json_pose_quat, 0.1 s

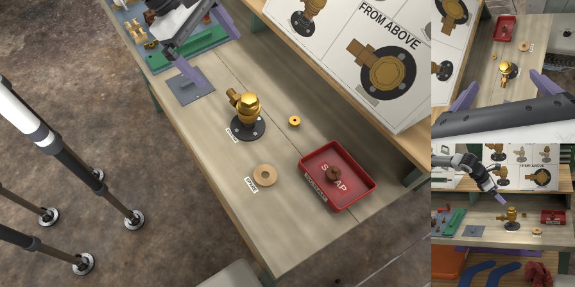R 454 -489 210, 23 -53 -81, -97 -18 -16, 110. Camera 165 -810 623, 32 40 -86, 70 -71 -7
{"arm": {"position": [0.454, -0.489, 0.210], "rotation": [0.129, 0.717, -0.627, 0.276], "gripper": 0.110}}

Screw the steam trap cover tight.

{"arm": {"position": [0.451, -0.482, 0.210], "rotation": [0.151, 0.705, -0.615, 0.319]}}
